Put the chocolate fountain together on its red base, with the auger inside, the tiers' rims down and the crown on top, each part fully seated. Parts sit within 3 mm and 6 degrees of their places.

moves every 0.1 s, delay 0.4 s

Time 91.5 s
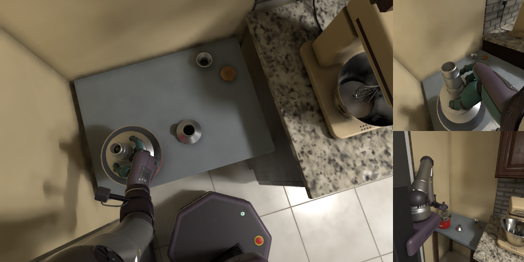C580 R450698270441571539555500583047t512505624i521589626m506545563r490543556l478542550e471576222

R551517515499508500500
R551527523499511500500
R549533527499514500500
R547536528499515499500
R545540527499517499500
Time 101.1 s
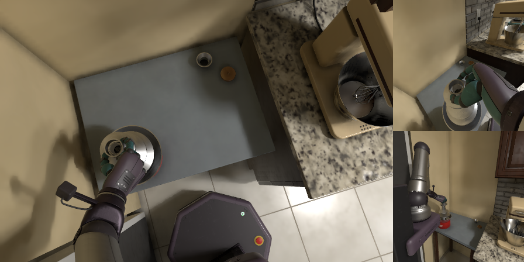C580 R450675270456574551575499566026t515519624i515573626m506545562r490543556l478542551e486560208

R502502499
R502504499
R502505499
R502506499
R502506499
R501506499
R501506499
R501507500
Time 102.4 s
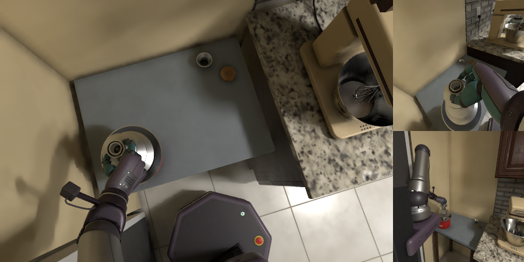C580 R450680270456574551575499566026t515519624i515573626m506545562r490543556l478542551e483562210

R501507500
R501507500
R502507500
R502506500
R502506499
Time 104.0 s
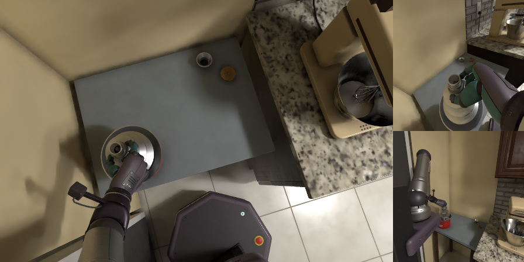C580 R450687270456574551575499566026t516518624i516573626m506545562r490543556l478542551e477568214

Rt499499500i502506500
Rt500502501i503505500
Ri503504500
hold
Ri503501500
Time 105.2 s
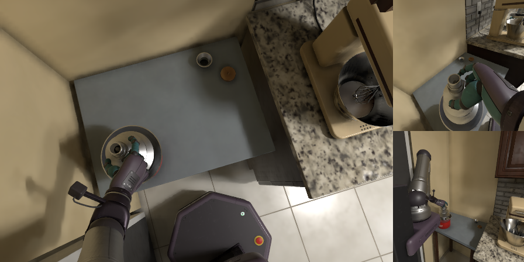C580 R450688270456574551575499566046t513506624i521588626m506545562r490543556l478542551e477568215

R540479493501502501500
R549489508502503501500
R549504528501502501500
R544516542
R537524551
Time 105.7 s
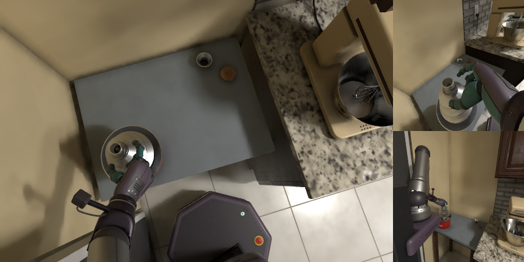C580 R455682265456574551575499566046t513506624i521588626m506545562r490543556l478542551e483562210

R534528555
R532528556
R532528556
R532529556
R532529556
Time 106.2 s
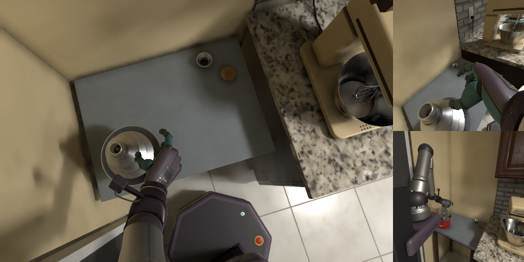C580 R472683276456573553577500564046t513506624i521588626m506545562r490543556l478542551e488562216

R532531555500501500500
R531532554501502500500
R530534552501505500500
R529537551502507501500
R527540549503510502500
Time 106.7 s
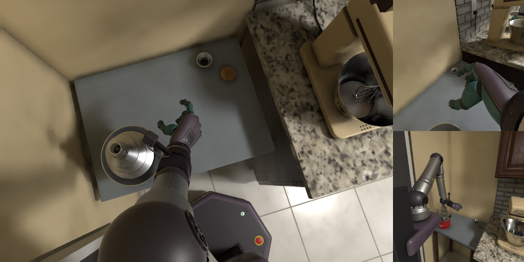C580 R484695299456573553577500564046t513506624i521588626m506545562r490543556l478542551e490574235

R526543547504512502500
R525545545505514503500
R523547544505516503500e493561524
R523548542505517503500e494564521
R521549541505518503500
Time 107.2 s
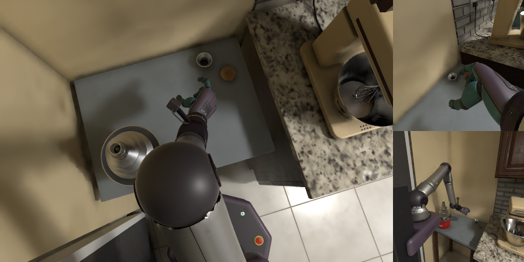C580 R496709320459571557581499559046t513506624i521588626m506545562r490543556l478542551e494590251

R518550536505516503500
R515550529504514503500
R510544519503509502500
R506534510
R503521503
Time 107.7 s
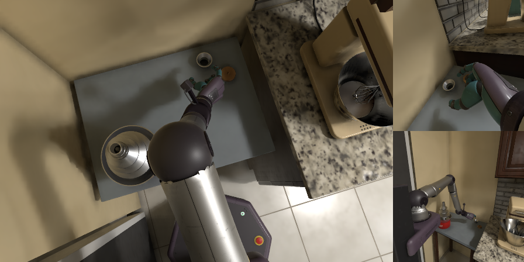C580 R505728339470566569591500541046t513506624i521588626m506545562r490543556l478542551e493614261

hold
hold
hold
hold
hold
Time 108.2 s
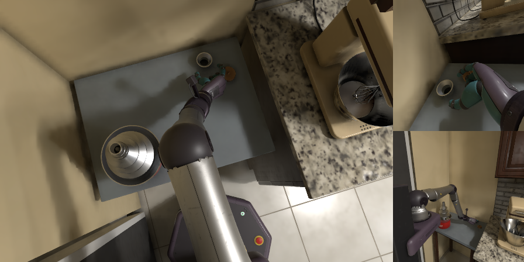C580 R510744348477562575596501529046t513506624i521588626m506545562r490543556l478542551e494634265

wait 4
R499505506501501500500t502503500i494497500m500498512r501497510l501497509
R497511514
R495516521t502503500i495497500
R494517524t501503500i499495500m500501502
R494513523500500499500t501501500i500499500m500500501
R495509520t501505500i501495500m500500499l500501499
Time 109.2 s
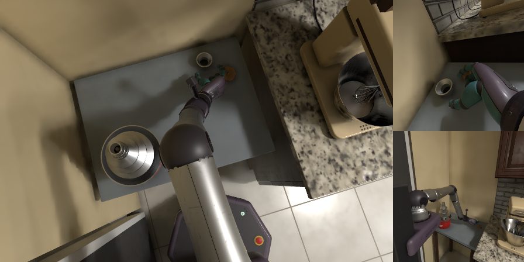C580 R510745348477562575596501529045t513506625i520587626m506544564r490542558l478541552e494635265

R497504513t500499500i500502500m500500501l500501500
Rt500499500
Rl500500501
hold
hold
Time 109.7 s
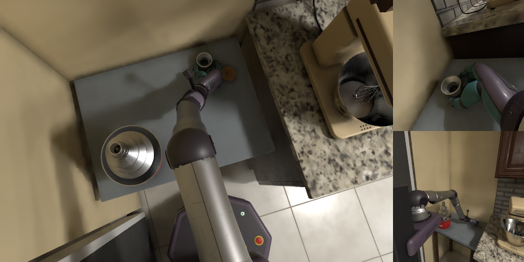C580 R507752357478562575596500528038t515510624i515582626m506543574r491540566l479539559e497646265

Rt500505500i500496500
hold
Rt500505500i500496500
Rt500504500i500495500
Rt500503500i500495500
Rt500503500i500495500
Rt500504500i500494500
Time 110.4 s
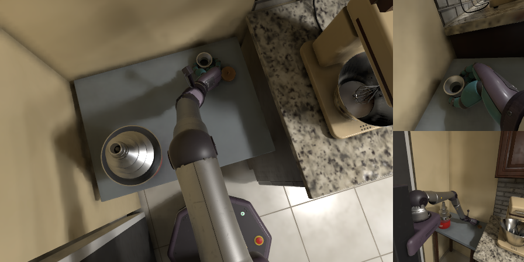C580 R507752359478562575596500528035t515512625i515581626m506544575r491540566l479539560e497648265

Rt500504500i500494500
Rt500504500i500494500
Rt500504500i500494500
Rt500502499i500496499
Rt501508499i501492498m500500498r500500498l500500498
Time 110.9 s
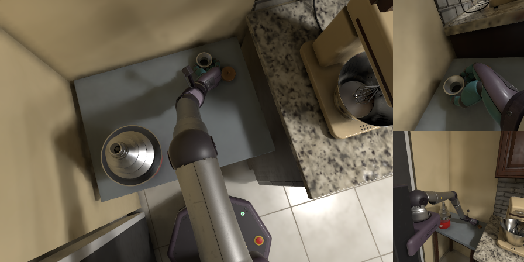C580 R507752359478562575596500528027t515517625i515575626m506544575r491540566l479539560e497648265

Rt501514497i502487496m500500497r500500497l501500497
Rt501516497i501486496m500500497
R500494499t501516497m500500497r500500497l501501497
R500485499i501486497m500500497r499500497
R500474500m500500497l500500498
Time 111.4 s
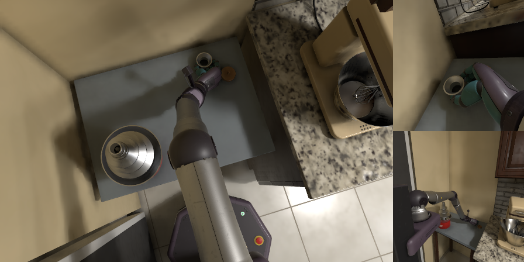C580 R507752359478562575596500528022t515519624i515569625m506544574r491540565l478539559e497648265

R501465499m500500497r500500497l500500498
R501464499
R501468499m500500497r500501497l500501498
R500477499
Rm500500497l500501498
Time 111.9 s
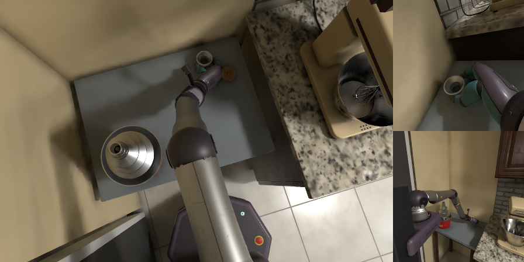C580 R507747359478562575596500528021t515520624i515569625m507544569r490540561l479540555e497644265

hold
R501498499m500501498r500501499l500501498
hold
hold
Rm500501499r500501499
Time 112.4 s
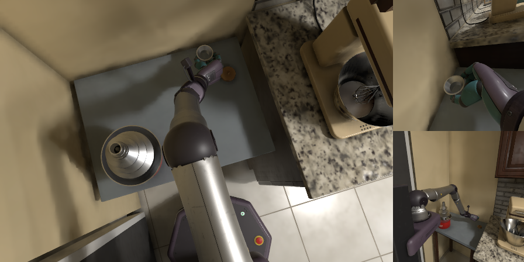C580 R507737359478562575596500528021t515520624i515569625m507544565r490541558l478541552e496633265

R500497498
R496490493
R491480485
R484467475500499500500
R479457466500498500500e480449485
R475450461
R474447459500498500500
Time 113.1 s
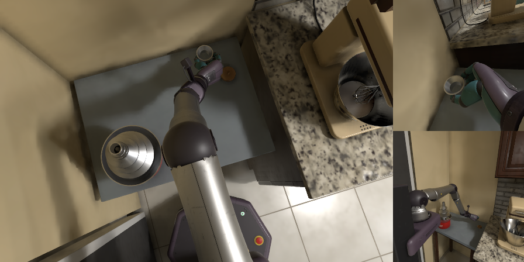C580 R506736358478562575596500528022t515520624i515569625m507546563r490542556l478542551e496631265

R474446459500498500500
R473446458500498500500
R472447457500497500500
R472448456500497500500t500515497r499501500
R472451454500496500500
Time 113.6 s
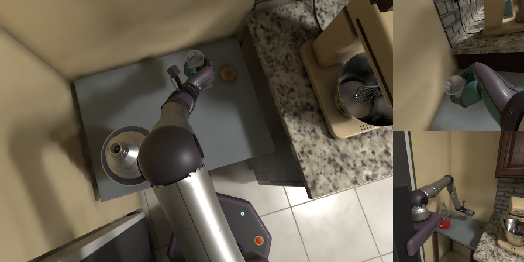C580 R498718344476562575595499531022t515520624i515569625m507546563r490542556l478542551e489612259

R471454452500495500500
R469457450500493500500
R469460448500492500500
R469463447500491500500
R468465445500491501500
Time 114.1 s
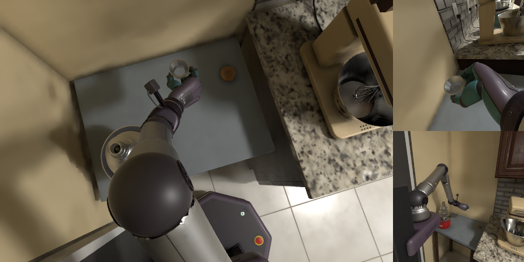C580 R486697327473562574594499534022t514520624i515569625m507546563r490543556l478542551e486589246

R468467445500490500500
R467468444500490500500
R467469445500489500500
R467469444500489500500
R468469445500489500500
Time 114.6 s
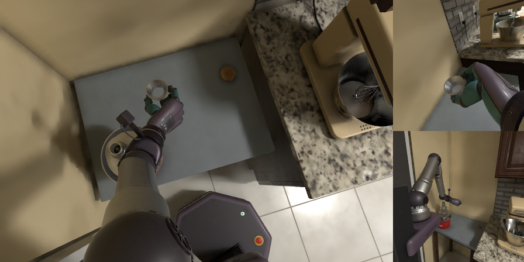C580 R473682306465562570589500545022t514520624i515569625m507546563r490543556l478542551e486573231

R468471445500489500500
R471481451500490500500
R475493458500490501500
R483508473
R492517485
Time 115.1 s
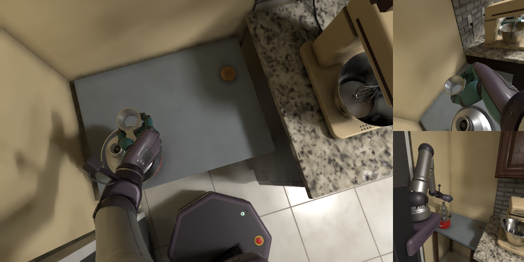C580 R459669283455562564582499558022t514520624i515569625m507546563r490543556l478542551e489561214

R498516495500498500500
hold
hold
hold
hold
